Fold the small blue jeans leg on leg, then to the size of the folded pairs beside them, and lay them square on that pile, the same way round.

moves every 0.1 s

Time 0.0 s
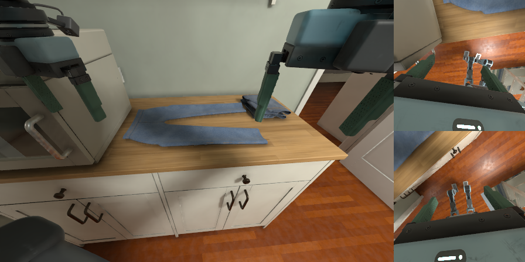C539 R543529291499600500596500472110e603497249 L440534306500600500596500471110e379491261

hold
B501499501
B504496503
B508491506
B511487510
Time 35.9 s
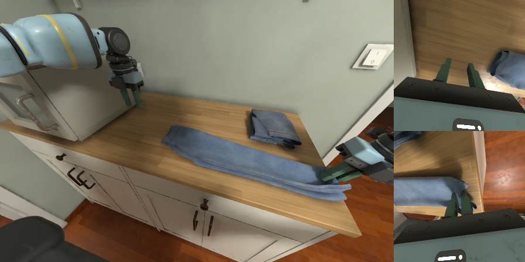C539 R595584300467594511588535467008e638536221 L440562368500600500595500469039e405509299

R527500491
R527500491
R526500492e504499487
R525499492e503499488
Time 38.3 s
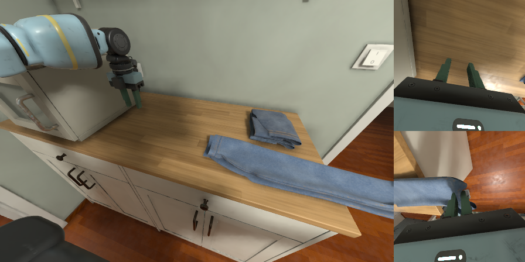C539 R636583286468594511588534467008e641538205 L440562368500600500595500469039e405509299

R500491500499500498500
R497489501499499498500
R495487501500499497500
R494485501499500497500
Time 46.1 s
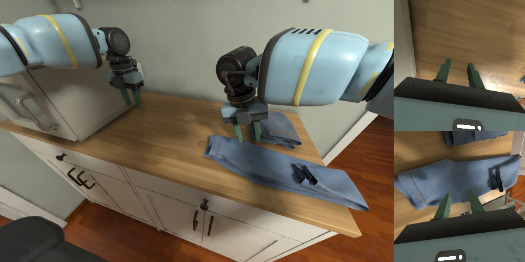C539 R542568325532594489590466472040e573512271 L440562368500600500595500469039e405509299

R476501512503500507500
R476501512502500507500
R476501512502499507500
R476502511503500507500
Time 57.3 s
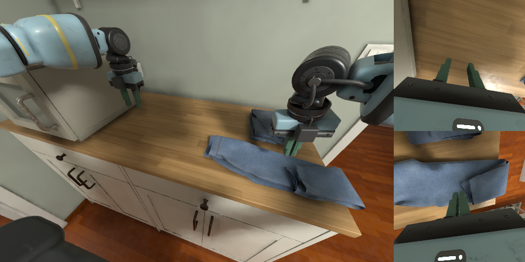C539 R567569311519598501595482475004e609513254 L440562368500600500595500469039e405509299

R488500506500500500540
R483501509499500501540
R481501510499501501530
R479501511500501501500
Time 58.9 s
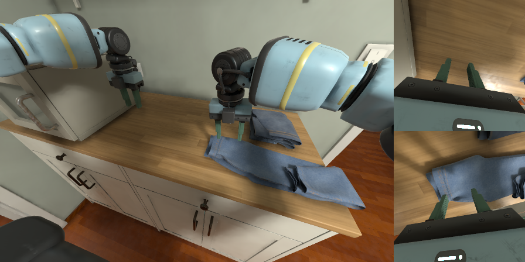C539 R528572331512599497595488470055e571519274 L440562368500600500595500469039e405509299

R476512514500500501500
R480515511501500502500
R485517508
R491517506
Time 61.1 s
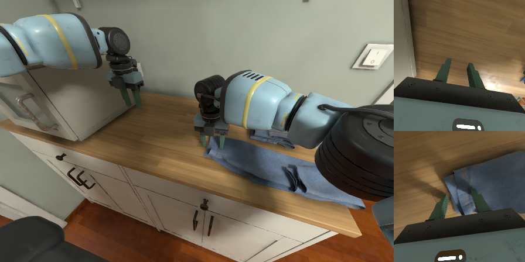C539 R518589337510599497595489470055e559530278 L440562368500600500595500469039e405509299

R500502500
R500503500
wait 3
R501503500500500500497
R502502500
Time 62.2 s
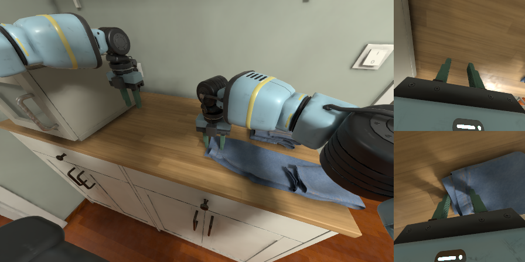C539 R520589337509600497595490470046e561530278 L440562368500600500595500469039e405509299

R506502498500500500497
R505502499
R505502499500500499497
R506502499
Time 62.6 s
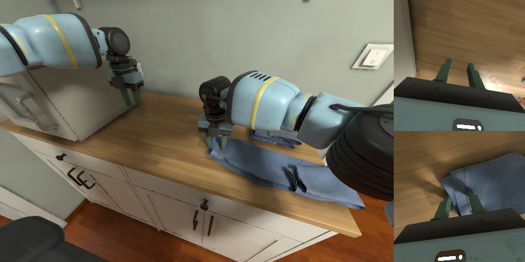C539 R522589336510599497595489470040e563530277 L440562368500600500595500469039e405509299

R506502499500500500497
hold
R502502500500500500497
hold
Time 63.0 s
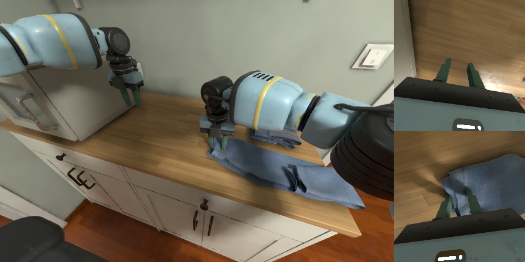C539 R523589336510599497595489470034e565529277 L440562368500600500595500469039e405509299

R500502500500500500497
hold
R500502500500500501497
hold
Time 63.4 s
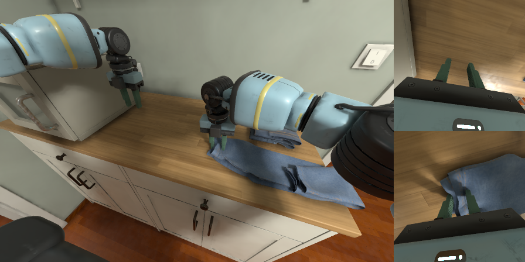C539 R523589336510599497595490470029e565529277 L440562368500600500595500469039e405509299

R499503500500500500497
hold
R499502501500500500497
hold
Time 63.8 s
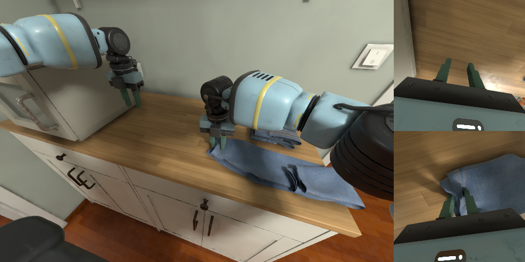C539 R523589336511599497595489470025e564529277 L440562368500600500595500469039e405509299

R500503500500500501497
hold
R499502500500500501497
hold
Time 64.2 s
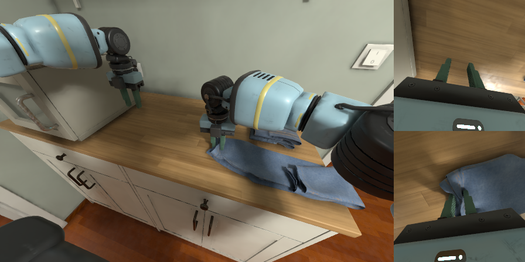C539 R523589336510599497595489470020e565529277 L440562368500600500595500469039e405509299

R499503500500500500497
hold
R499503500500500500497
hold
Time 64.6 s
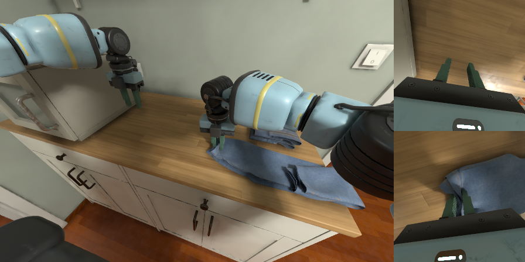C539 R523589336511599497595489470016e564529277 L440562368500600500595500469039e405509299

R499503500500500501497
hold
R499503501500500501497
hold
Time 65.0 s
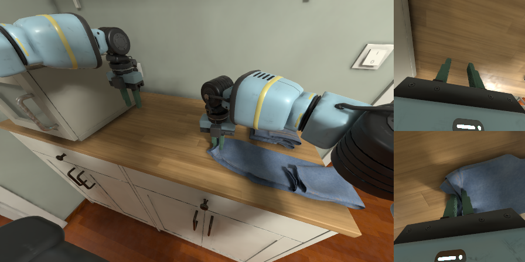C539 R523589336510599497595489470013e565529277 L440562368500600500595500469039e405509299

R499503500500500500497
hold
R499503500500500501497
hold
R499503500500500501497
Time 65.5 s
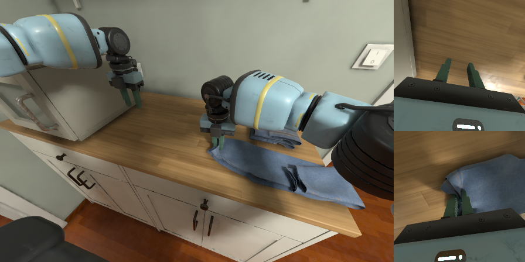C539 R523589336510599497595489470011e565529277 L440562368500600500595500469039e405509299

R500499500500500500506
R500497500
R500495500499500501500
R500491499
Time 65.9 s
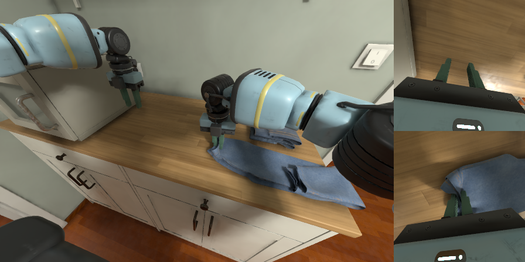C539 R523587336510599497595490470010e565529277 L440562368500600500595500469039e405509299

R501487499500500501506
R502485499
R503484499500500501500
R503484499500500502500
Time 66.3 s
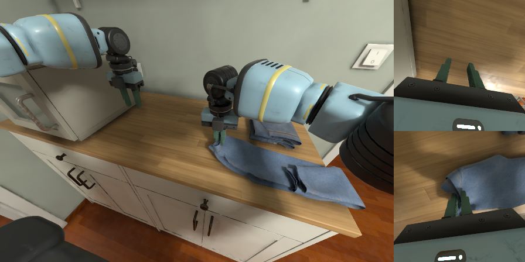C539 R524581335509600497595491470009e566526276 L440562368500600500595500469039e405509299

R504485499
R504486499501500501500
R504488499501500501500
R504490499
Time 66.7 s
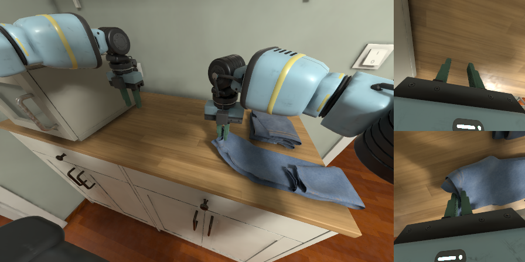C539 R526575335507600498595493470009e569523275 L440562368500600500595500469039e405509299

R502493499500500501500
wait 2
R500500500
hold
R501498500
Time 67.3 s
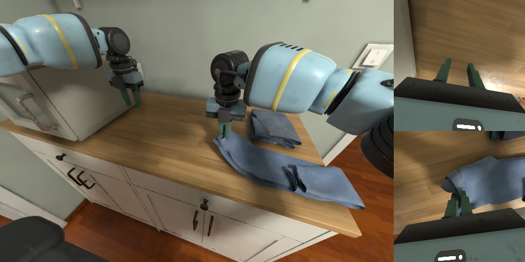C539 R526574334506600498595494470009e570522275 L440562368500600500595500469039e405509299

R503494499500500501500
R505490498501500502500
R506488498501500502500
R507487497500500502500
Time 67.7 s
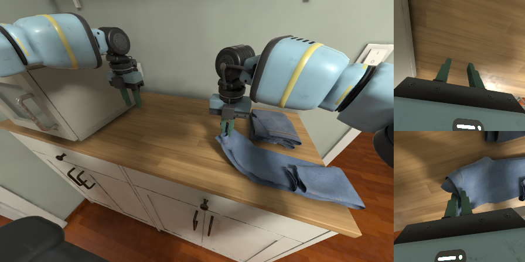C539 R528570334504600499595496470009e573520274 L440562368500600500595500469039e404509299

R508487497500500502500
R508487497501500502500
R509486497501500502500
R510486497501500502500
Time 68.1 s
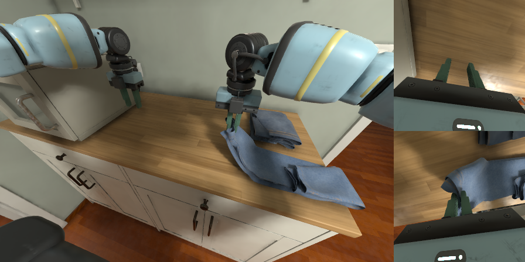C539 R531565333501600499595499470009e577517272 L440562368500600500595500469039e405509299

R512487496501500503500
R512488495501500503500
R514489495501500503500
R515490495501500504500
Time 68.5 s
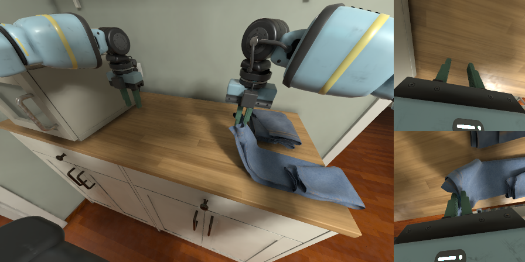C539 R537559331497600501595503470009e585515270 L440562368500600500595500469039e405509299

R515490495501500505500
R517490495502500506500
R518490494502500506500e525497486
R520491493502500507500
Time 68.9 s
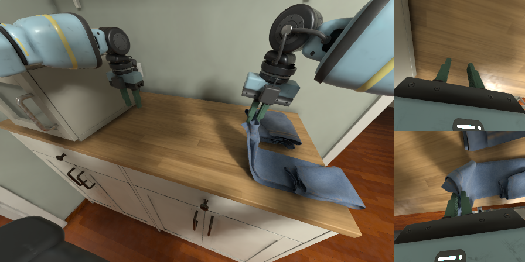C539 R544555328488599504595512470009e594515265 L440562368500600500595500469039e404509299

R521491492502500506500
R522493492501500506500
R522493493501500507500
R523494493502500507506
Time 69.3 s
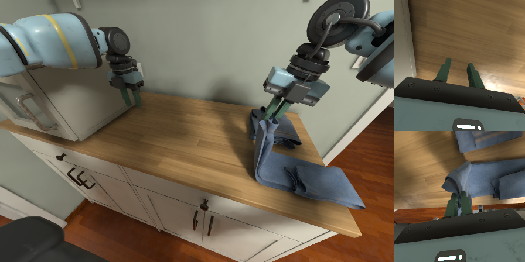C539 R553552325479598506593522470009e605516259 L440562368500600500595500469039e405509299

R523495492502500507500
R522497492502500507500
R522499493502500507500
R522501493503500508500
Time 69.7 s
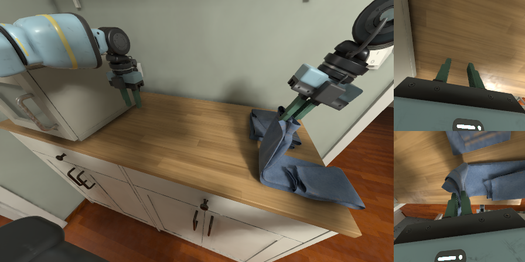C539 R563550322469595510590532471008e615520252 L440562368500600500595500469039e405509299

R522502492503500509500
R523504492503500509500e521512480
R522506493503500509500e520512478
R522507493503500509500
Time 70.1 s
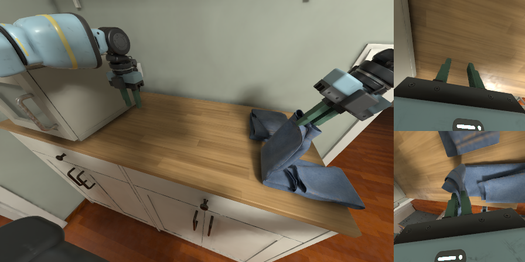C539 R573552318457589514585545473008e625525243 L440562368500600500595500469039e405509299

R522508493502500509500
R521509493502500509500
R520510493503500509500
R518510493503500508500
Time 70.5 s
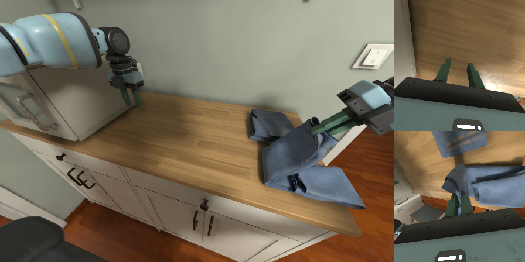C539 R582556315445582517578557475008e631532235 L440562368500600500595500469039e405509299

R517510494503500508500
R515510495503500508500
R514511496503500508500
R513511496502500509500
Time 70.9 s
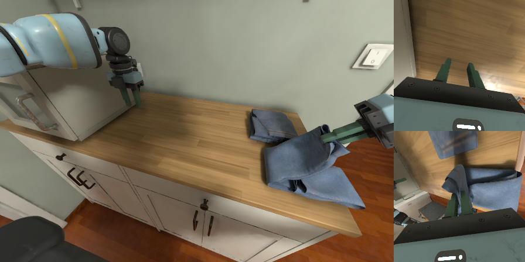C539 R589561313436574521571567477008e635538228 L440562368500600500595500469039e405509299

R512512496502500509500
R511513496503500508500
R511514497503500507500
R510514497502500507500e503508492
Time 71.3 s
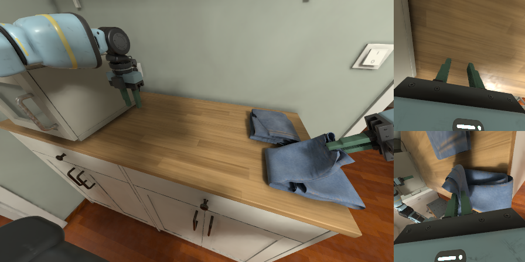C539 R594566311428565524562576480008e637544223 L440562368500600500595500469039e405509299

R509514497502500507500e503507491
R508514497502500507500
R507514498502500506500
R506513498502500505500
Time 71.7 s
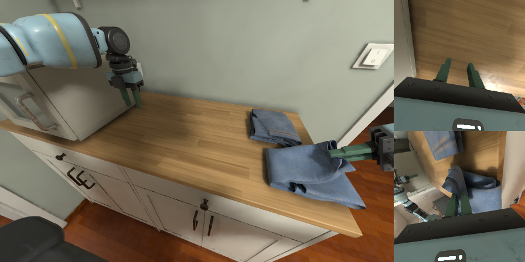C539 R597572310422557525554582482008e638547220 L440561368500600500595500469039e404509299

R505512498502500505500
R505511499501500505500
R505511499501500504500
R503508499501500503500
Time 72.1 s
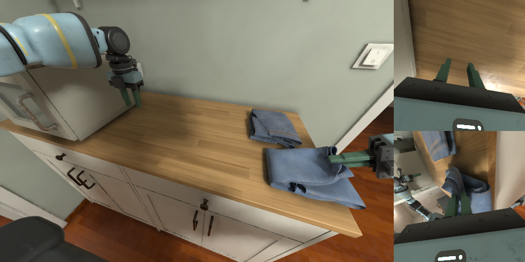C539 R599577309418551526549586484008e638551219 L440561368500600500595500469039e405509299

hold
hold
R500500500
hold
R501500499
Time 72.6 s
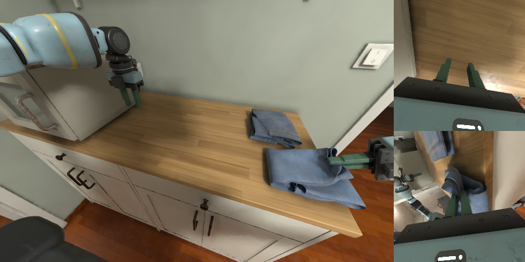C539 R600578309418550527548586485008e638551218 L440561368500600500595500469039e405509299

R503500498
R504500498
R504501498
R503501498
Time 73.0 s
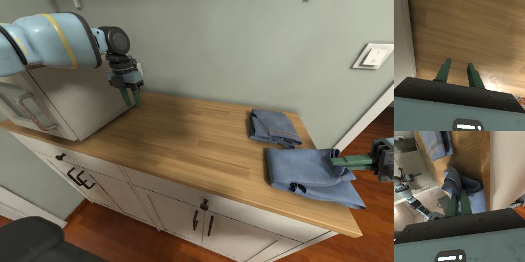C539 R601578308418550527548586485008e639551218 L440561368500600500595500469039e405509299

hold
hold
hold
R500499500500500500518
R500498500
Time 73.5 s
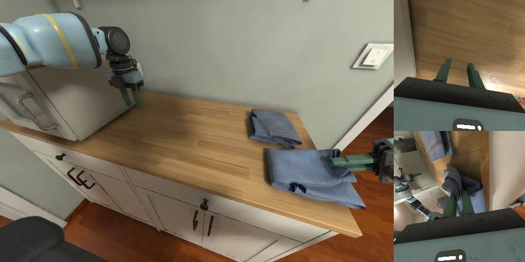C539 R601578308418550527548586485021e639551217 L440561368500600500595500469039e405509299

R500497500
R500497500
R500497500
hold
